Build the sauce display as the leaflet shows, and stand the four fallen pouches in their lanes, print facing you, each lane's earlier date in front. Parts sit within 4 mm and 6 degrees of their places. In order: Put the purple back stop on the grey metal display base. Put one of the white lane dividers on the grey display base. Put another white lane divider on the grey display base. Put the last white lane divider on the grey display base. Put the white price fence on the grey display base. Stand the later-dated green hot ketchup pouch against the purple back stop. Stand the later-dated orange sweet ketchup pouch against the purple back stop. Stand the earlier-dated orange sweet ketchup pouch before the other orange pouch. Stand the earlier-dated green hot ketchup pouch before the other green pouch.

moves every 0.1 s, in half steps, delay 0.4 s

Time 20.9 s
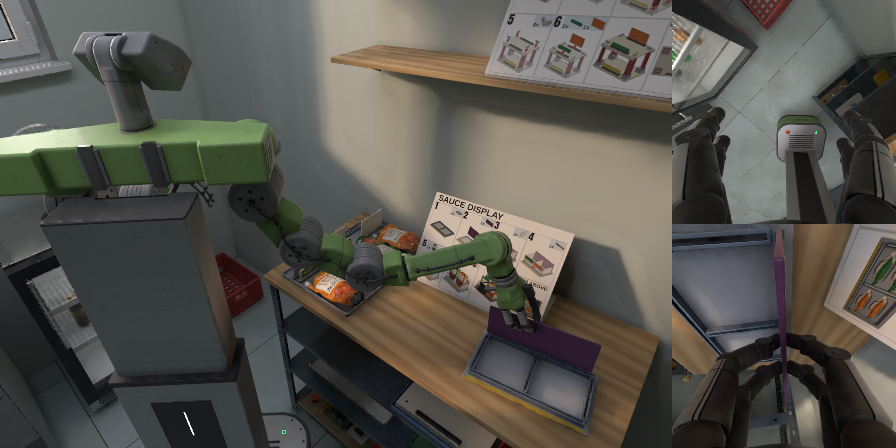C533 R611702442545587482558486580000t518493645i518507645m482507646r482494646e507661457 L352684591500600500600500502126t518574647i518426647m482426647r482574647e350636515

R495504522490500507500
R495504520490500507500
R499506512494500508500
R504510504498500508500
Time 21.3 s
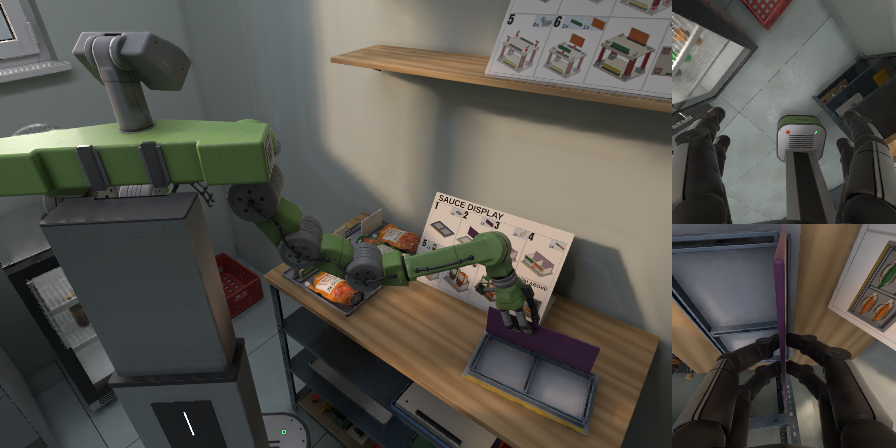C533 R610703442543588480558490581000t518494645i518507645m482507646r482493646e507661457 L352684590500600500600500502126t518574647i518426647m482426647r482574647e350636515

R508510500500500508500
R506510498502500506500
R504510498500500504500
R502510496
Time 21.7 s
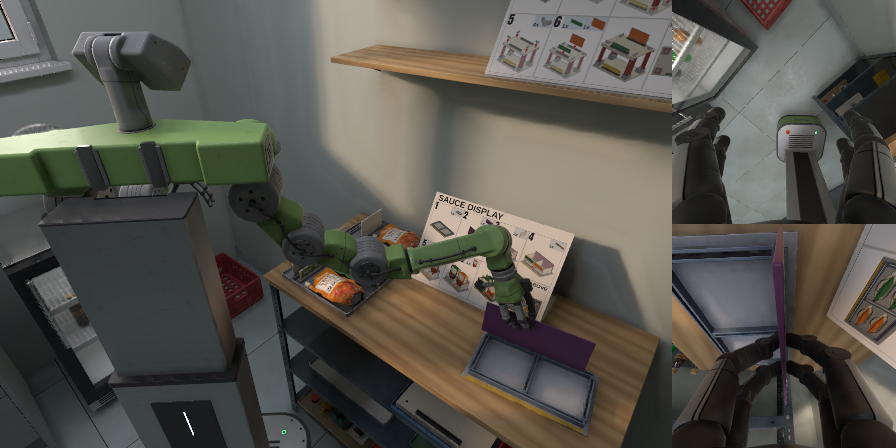C533 R610704445538589476558498581000t518494645i518507645m482507646r482494646e510658460 L352684591500600500600500502126t518574647i518426647m482426647r482574647e350636515

R504512494498500498500
R504514492
hold
hold
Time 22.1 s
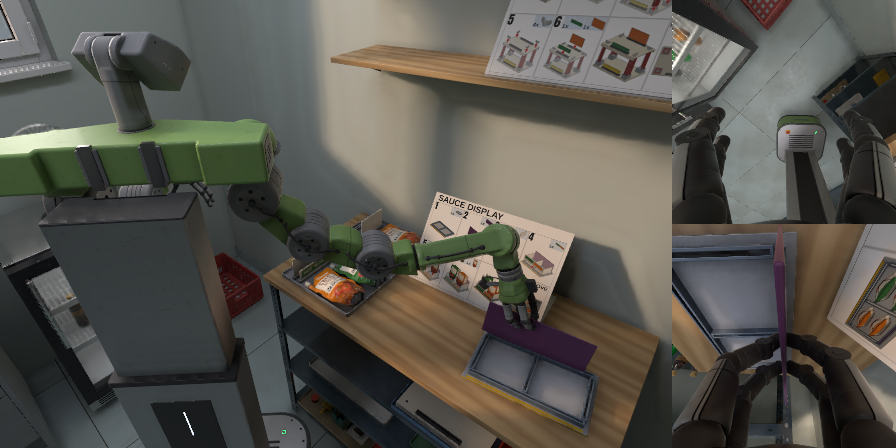C533 R612704445533591476558500582000t518494645i518507645m482507646r482494646e514654460 L352684590500600500600500502126t518574647i518426647m482426647r482574647e350636515

Ri500467478r500533477
R500514496
R500512496
R500500496498502498500
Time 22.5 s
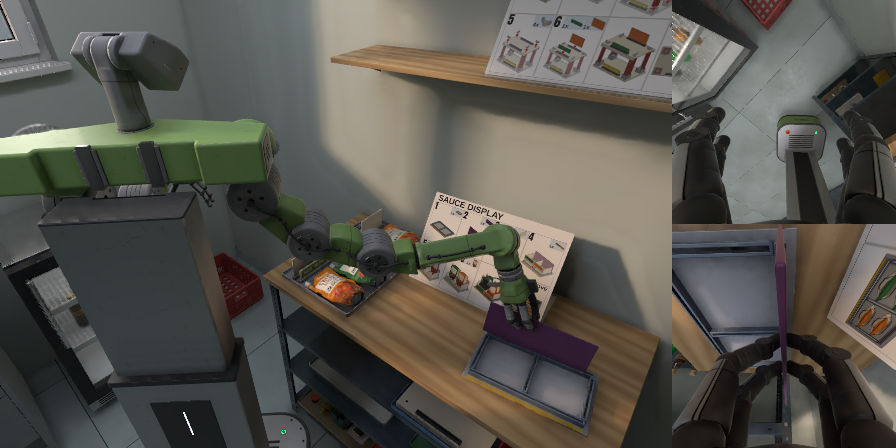C533 R612704445534591476558500582000t518494645i518507645m482507646r482494646e515653460 L352684590500600500600500502126t518574647i518426647m482426647r482574647e350636515

R500484496
R500472494
R500464494500500496500
R498462496
R496466496
R496480496
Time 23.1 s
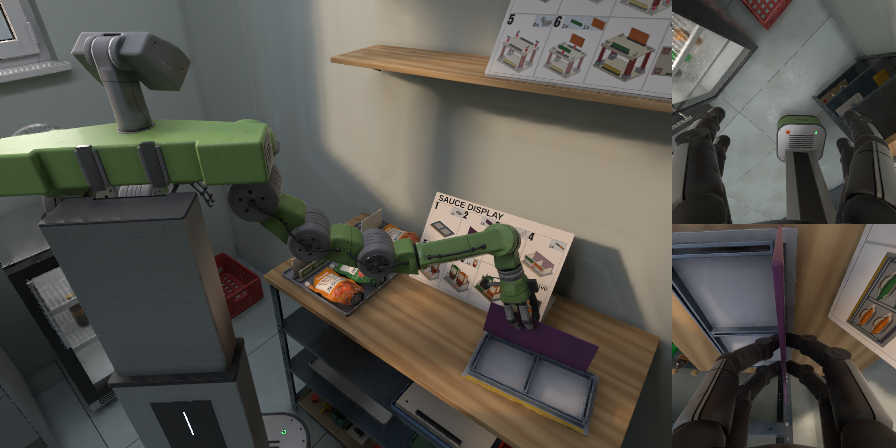C533 R612704445534591475558501581000t518493646i518507645m482507646r482494646e515653460 L352684590500600500600500502126t518574647i518426647m482426647r482574647e350636515

hold
R500498498
hold
hold
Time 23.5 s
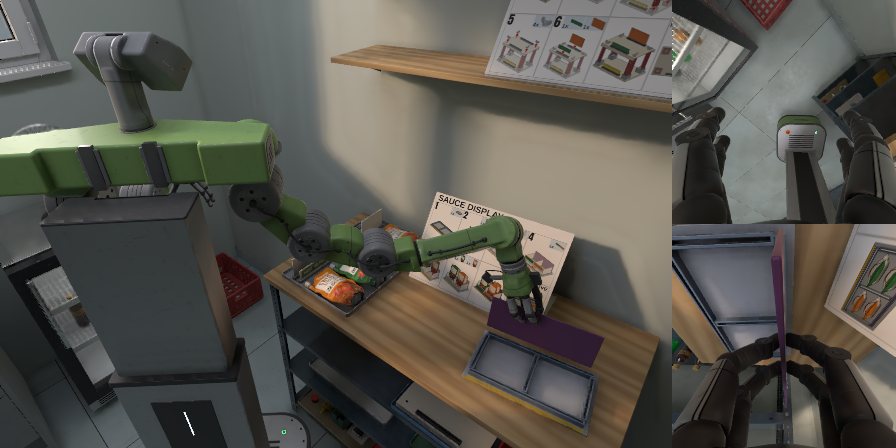C533 R613697444535590475558500581000t518493646i518507645m482507646r482494646e514652459 L352684590500600500600500502126t518574647i518426647m482426647r482574647e350636515

hold
hold
R496496498
R496496498
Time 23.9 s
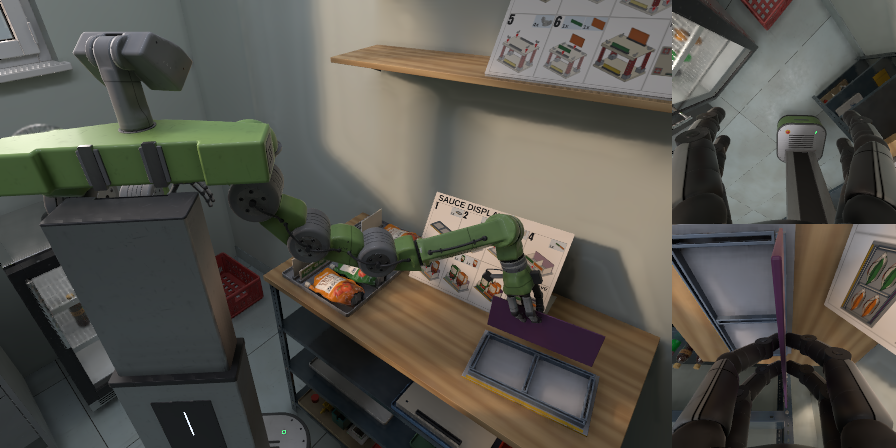C533 R613697444535590475558500581000t518493646i518507645m482507646r482494646e515652459 L352684590500600500600500502126t518574647i518426647m482426647r482574647e350636515

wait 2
R498502496502500494500
R498504492507500488500
R497506488509500486500
R499504488509500486500
R501510486507502488500
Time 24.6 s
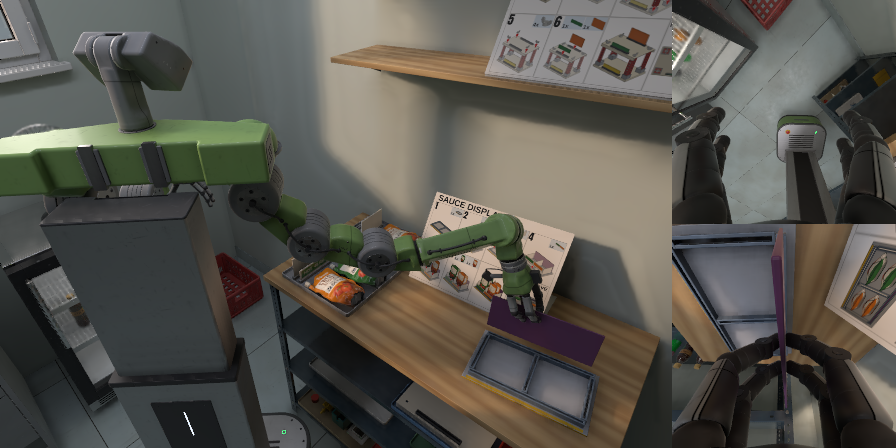C533 R613696444535590475558499581000t518493646i518507645m482507646r482494646e515652459 L352684590500600500600500502126t518574647i518426647m482426647r482574647e350636515

R501514484504502492500
R501514490502500496500
R498512496
R496512498
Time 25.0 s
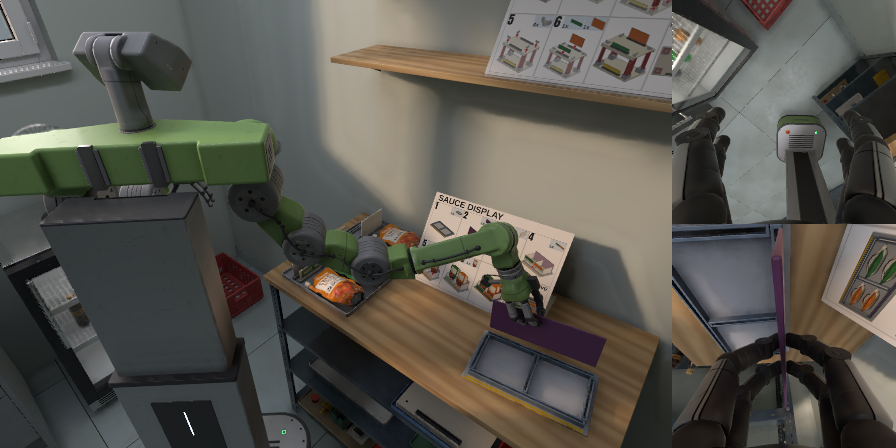C533 R613698442543588480558490581000t518493646i518507645m482507646r482494646e511657457 L352684590500600500600500502126t518574647i518426647m482426647r482574647e350636515

R496510498
R494506496
R494502492498500500500
R493502490
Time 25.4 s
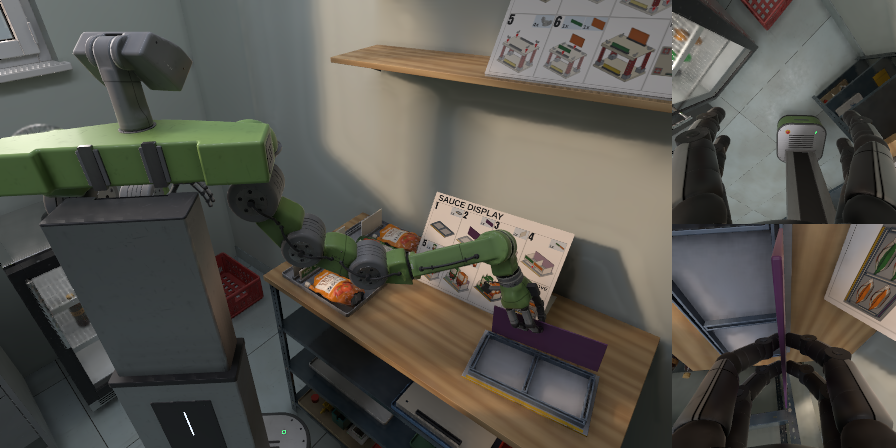C533 R614701441545587481558487580000t518493646i518507645m482507646r482494646e509659456 L352684590500600500600500502126t518574647i518426647m482426647r482574647e350636515

R492502492498500502500
R494500502494500504500
R493500514492500506500
R493500520490500505500
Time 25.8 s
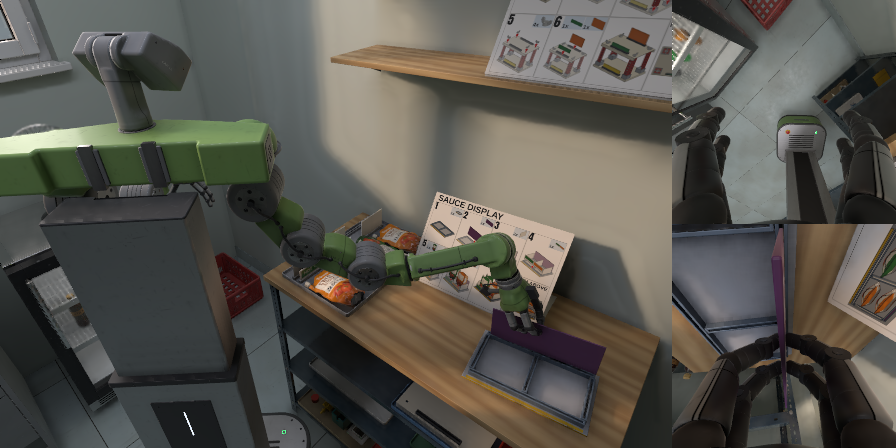C533 R613703440545587481558488580000t518494646i518507645m482507646r482493646e509659456 L352684590500600500600500502126t518574647i518426647m482426647r482574647e350636515

R495500520490498507500
R497506514493498510500
R502510508499500510500
R502512504501500512500
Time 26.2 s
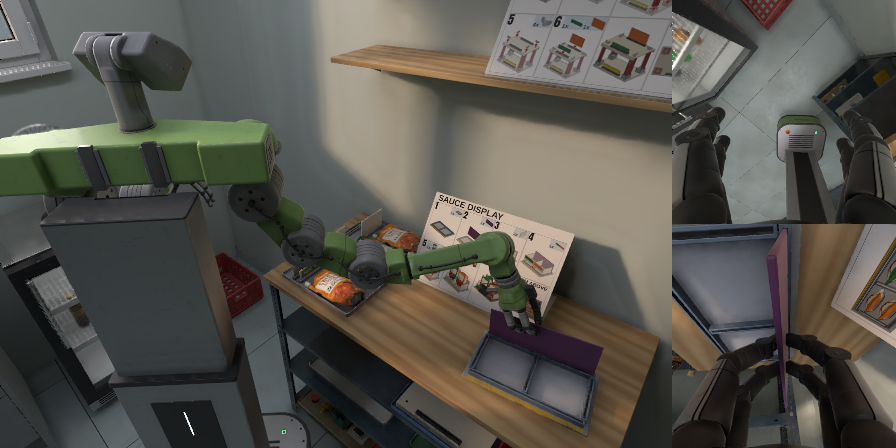C533 R612704441542588477559493581000t518494646i518507645m482507645r482493646e509659457 L352684590500600500600500502126t518574647i518426647m482426647r482574647e350636515

R502510502503500512500t500523487i500467479m500468480
R500506502
R498506500502500502500
R498506498
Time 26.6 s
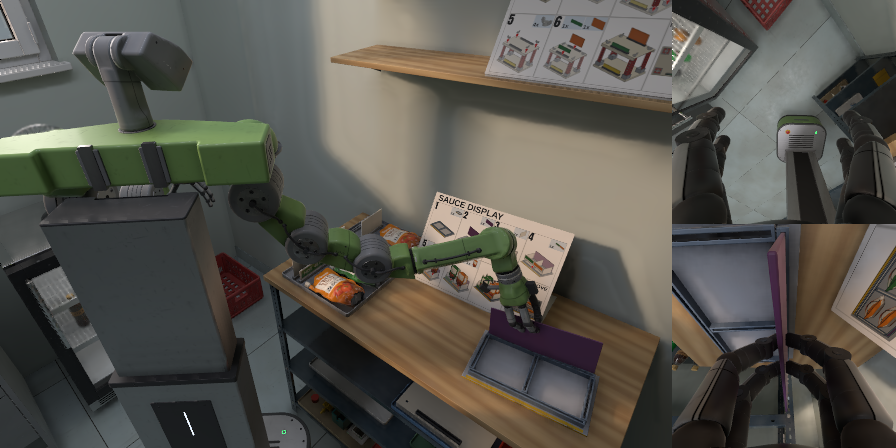C533 R613705443538589473559499581000t518493646i518507645m482507645r482493646e512656459 L352684590500600500600500502126t518574647i518426647m482426647r482574647e350636515

R498506498500500500500
R498504498
hold
hold
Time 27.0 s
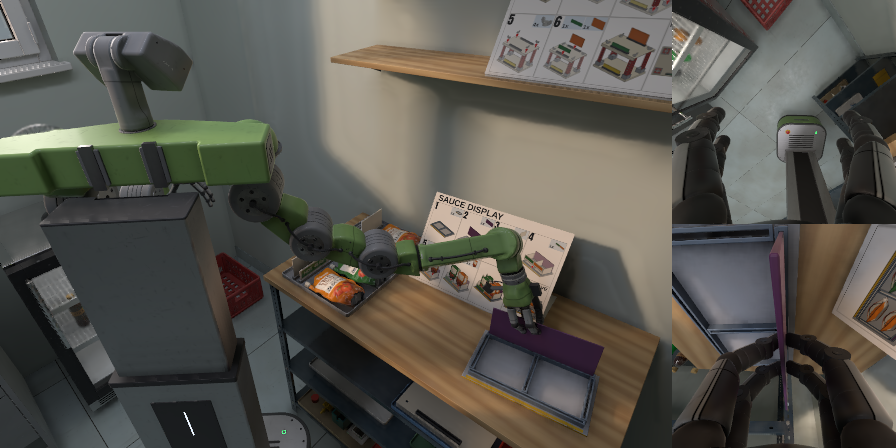C533 R614706443535590474559501581000t518493646i518507646m482507646r482494646e515653459 L352684590500600500600500502126t518574647i518426647m482426647r482574647e350636515

hold
R496504500502500500500t500512494i500482491m500482491r500518490
R496506500504498500500t500499500i500499500m500499500r500501500
Ri500501500m500501500r500499500
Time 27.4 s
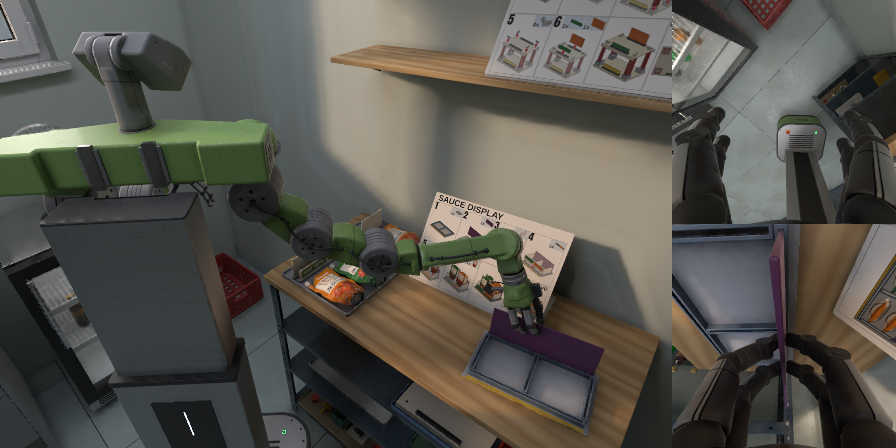C533 R615706443535590473559501581000t518494646i518507646m482507646r482494646e516652459 L352684590500600500600500502126t518574647i518426647m482426647r482574647e350636515

R494504498t500499500i500501500m500501500r500499500
Rt500499499i500501499m500502499r500499499
Rt500498500i500502500m500502500r500498500
Rt500491500i500509500m500509500r500491500
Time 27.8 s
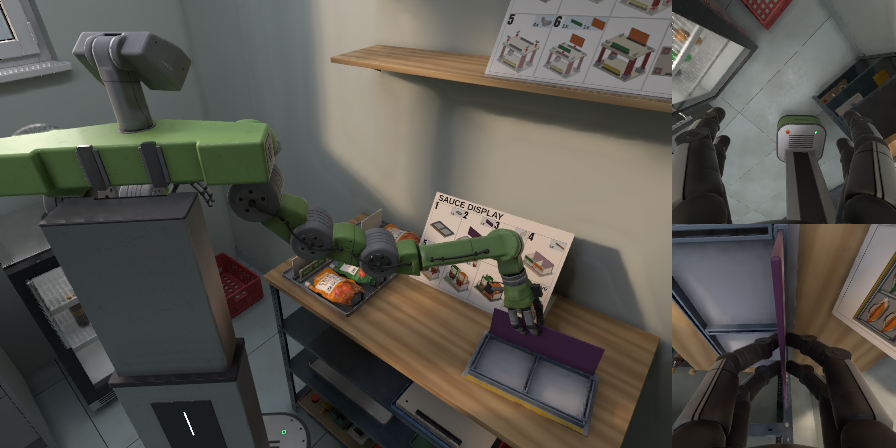C533 R615706443535590475558500581000t518492646i518508646m482508646r482492646e516652459 L352684590500600500600500502126t518574647i518426647m482426647r482574647e350636515

R498492498t500486500i500515500m500513500r500486500
R498470498498502500500t500488500i500512500r500488500
R494446502m500507500
R475434523
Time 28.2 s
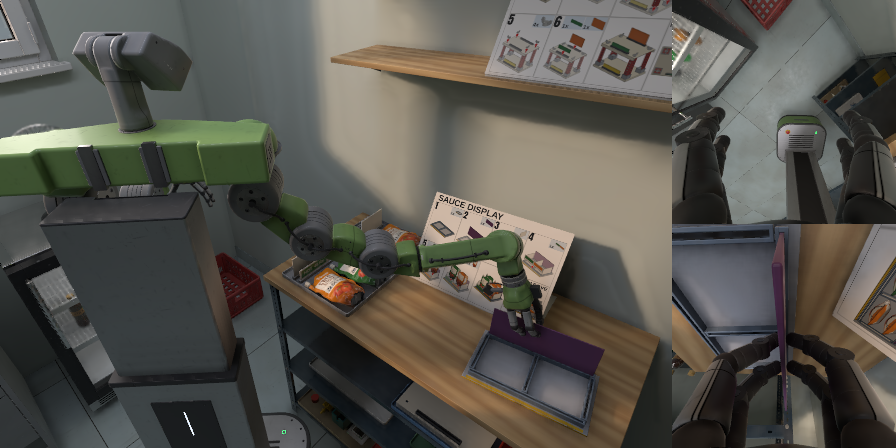C533 R614707443535590475558500582005t518490646i518510646m482511646r482490646e515653459 L352684591500600500600500502126t518574647i518426647m482426647r482574647e350636515

R452438546500496500500
R426458570500488502500
R411480588500482504500
R405494595500474506500
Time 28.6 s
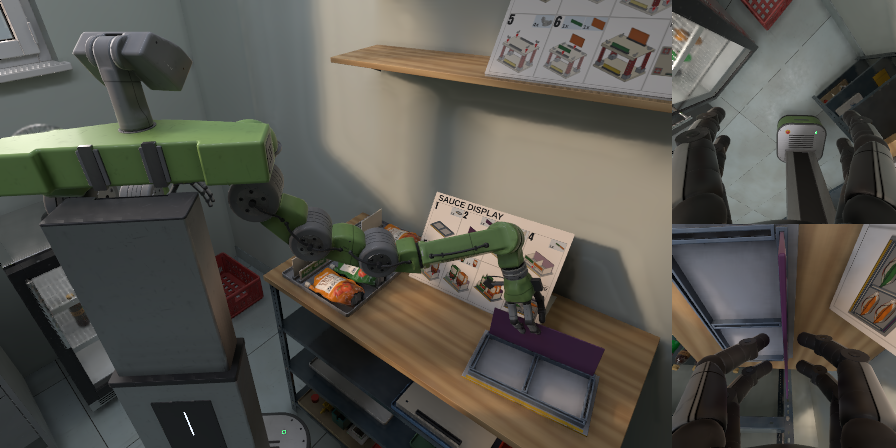C533 R614700443535590474559501581031t518476646i518523646m482523646r482477646e515652459 L352684590500600500600500502126t518574647i518426647m482426647r482574647e350636515

R405500595500468508500
R405502593500464508500
R403502593500464508500
R403502593500464508500
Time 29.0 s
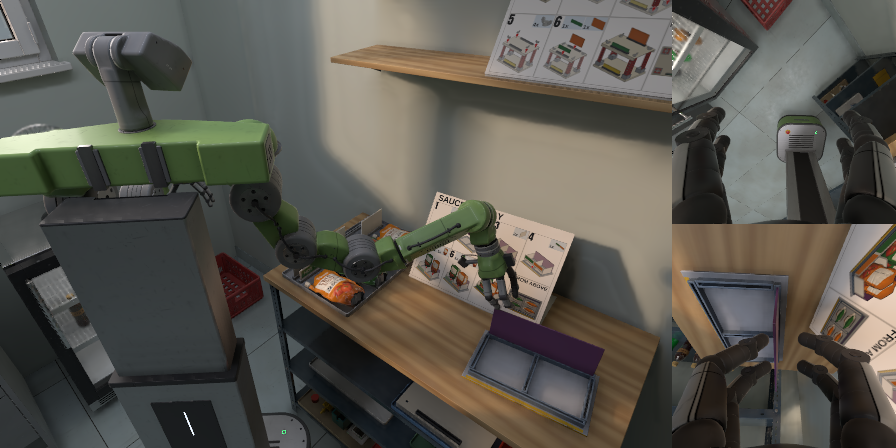C533 R598693459537590477550501587032t518476646i518524646m482523646r482477646e505660465 L352684591500600500600500502126t518574647i518426647m482426647r482574647e350636515

R405502595500462508500
R407502599501462510500
R411502602501464510500
R416502606500464508500
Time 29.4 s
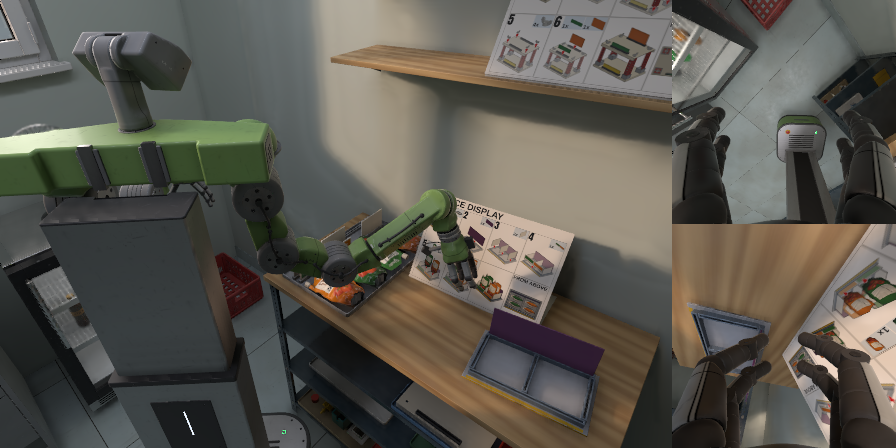C533 R578693479537592486527504596032t518476646i518524646m482523646r482477646e489668470 L352684590500600500600500502126t518574647i518426647m482426647r482574647e350636515

R422502610500462508500
R428502614502462508500
R436502617502462508500
R444500621502462508500
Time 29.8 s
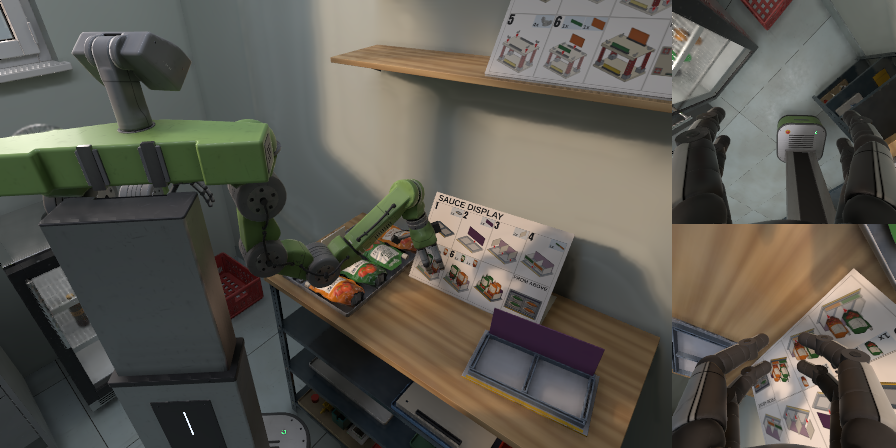C533 R559693500535594496500505600032t518476646i518524646m482523646r482477646e477671473 L352684591500600500600500502126t518574647i518426647m482426647r482574647e350636515

R449500626502462508500
R451500628502462506500
R453500626502462506500
R455498626502462506500
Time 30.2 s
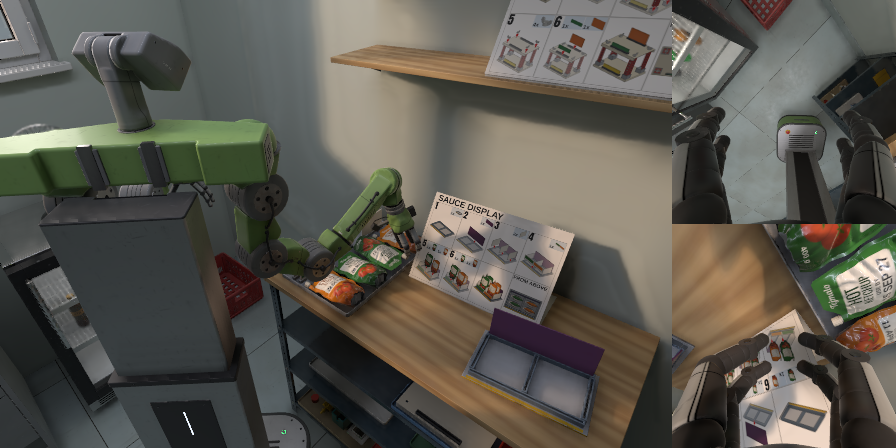C533 R545694525531595504473505596032t518476646i518524646m482523646r482477646e473671479 L352684590500600500600500502126t518574647i518426647m482426647r482574647e350636515

R455498628502464506500
R453500628502466506500
R453500626504468506500e506458570 Le500502504
R458502618504476504500
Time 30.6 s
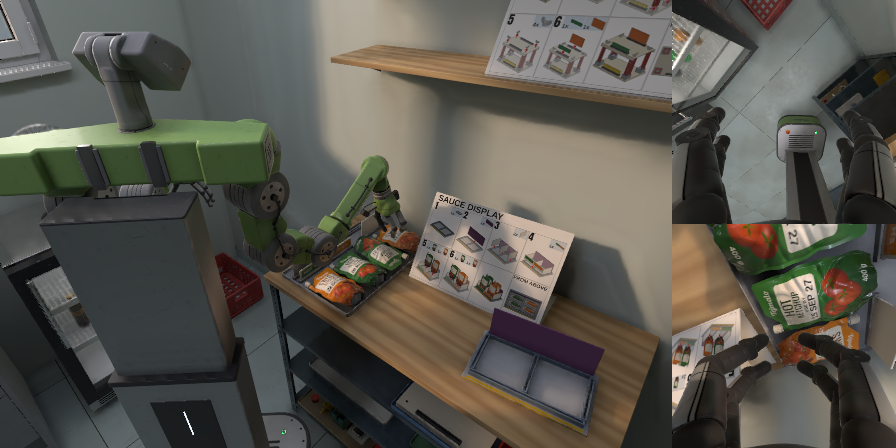C533 R536695551524596511449503586032t518476646i518524646m482523646r482477646e474667490 L352684591500600500600500502126t518574647i518426647m482426647r482574647e350636515

R461506604504484502500
R470514579
R479518551
R489512523
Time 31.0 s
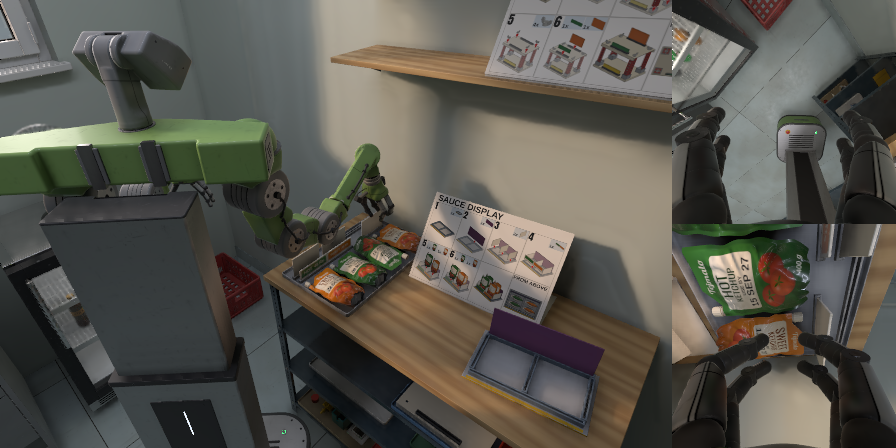C533 R526695578516597515430501572032t518476646i518524646m482523646r482477646e477660505 L352684591500600500600500502126t518574647i518426647m482426647r482574647e350636515

hold
hold
hold
hold
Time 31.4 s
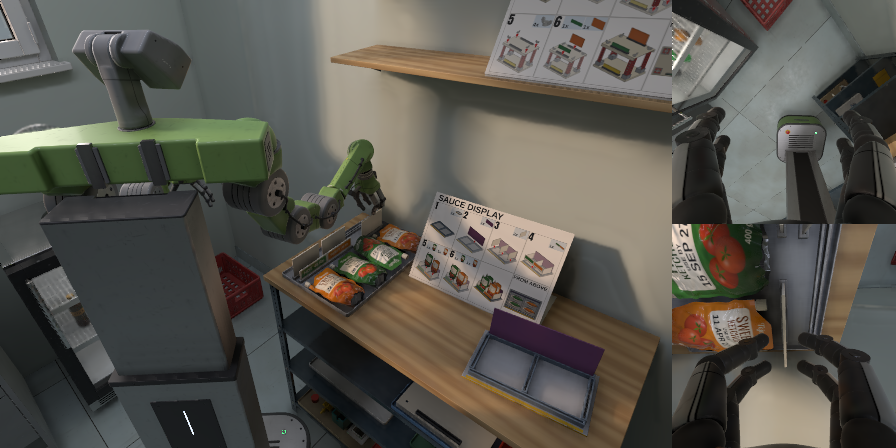C533 R521699593515598516427500568032t518476646i518524646m482523646r482477646e477654515 L352684591500600500600500502126t518574647i518426647m482426647r482574647e350636514

hold
hold
R500498498
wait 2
R498498498
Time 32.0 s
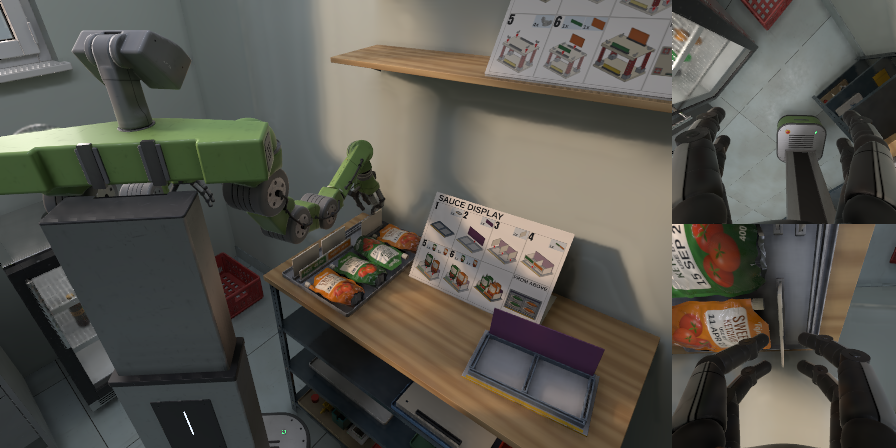C533 R521699594515597517427499568032t518476646i518524646m482523646r482477646e476654515 L352684591500600500600500502126t518574647i518426647m482426647r482574647e350636515

hold
R500508498t500504500i500496500m500496500r500504500
R502524498498498500500
R504536496t500504500i500496500r500504500
R502540496t500504500i500496500m500496500r500504500
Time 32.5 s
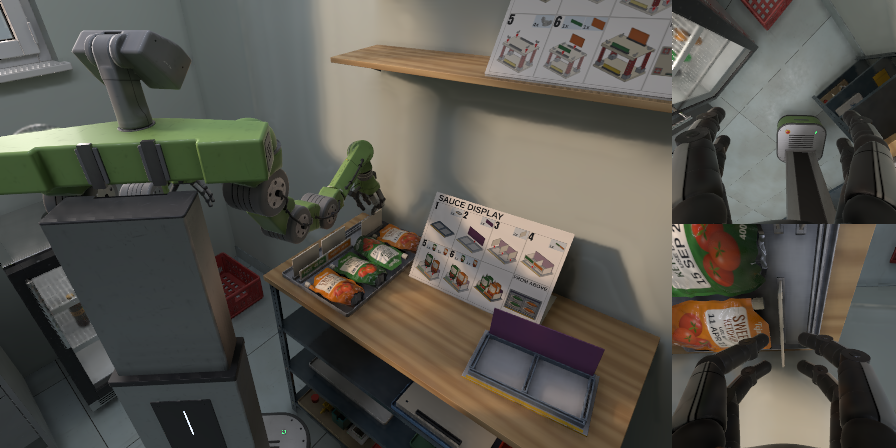C533 R521699594515597517427499568032t518476646i518524646m482523646r482477646e476654516 L352684591500600500600500502126t518574647i518426647m482426647r482574647e350636515

R500538498t500504500i500496500m500496500r500504500
R498532498t500504500i500496500r500504500
R498522498t500504500i500496500m500496500r500504500
Rt500504500i500496500m500496500r500504500
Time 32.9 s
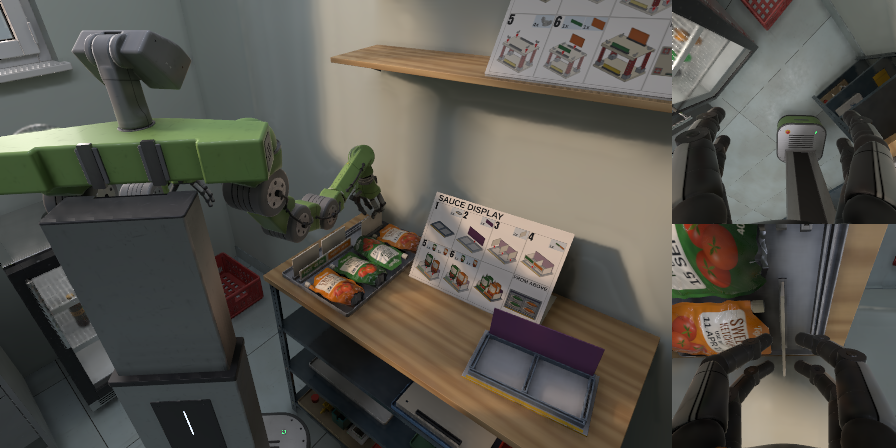C533 R522705594515598516426500568023t518481646i518520646m482519646r482480646e477655516 L352684591500600500600500502126t518574647i518426647m482426647r482574647e350636515

Rt500504500i500496500r500504500
Rt500504500i500496500m500496500r500504500
Rt500504500i500496500m500496500r500504500
Rt500504500i500496500m500496500r500504500
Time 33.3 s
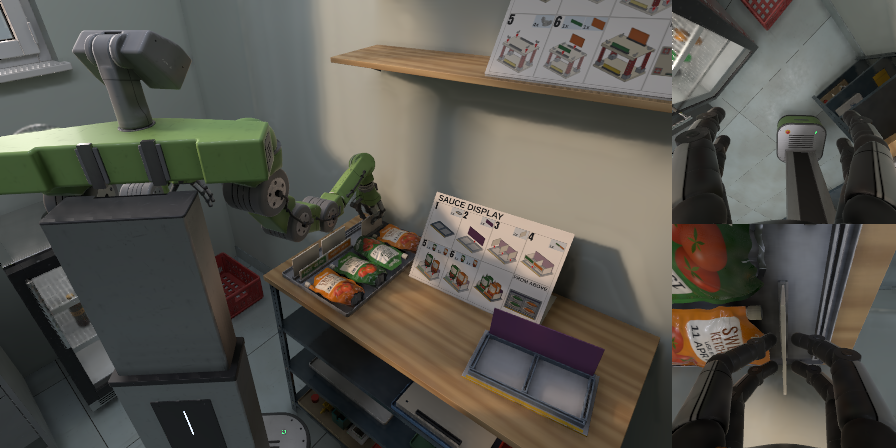C533 R522711594515598516426500568014t518486646i518515646m482515646r482485646e477657515 L352684591500600500600500502126t518574647i518426647m482426647r482574647e350636515

Rt500504500i500496500m500496500r500504500
Rt500502500i500496500m500496500r500504500
Rt500499500i500501500m500501500r500505500
Rt500509496i500487494m500488494r500512494
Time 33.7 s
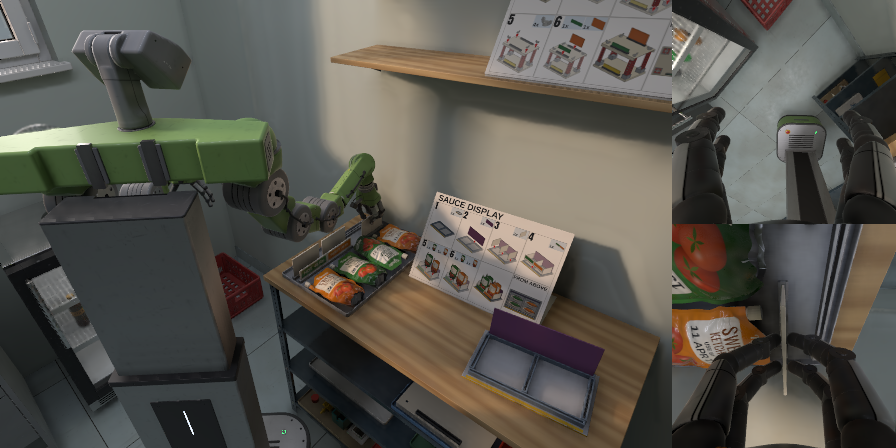C533 R522711594515597517426500568004t518491646i518511646m482511646r482490646e477657515 L352684591500600500600500502126t518574647i518426647m482426647r482574647e350636515

Rt500518490i500474485m500475485r500525485
R498486496t500524485i500465477m500465477r500533476
R496462496t500523486m500466478r500532478
R484438495500498498500
R462420492500494498500m500467479
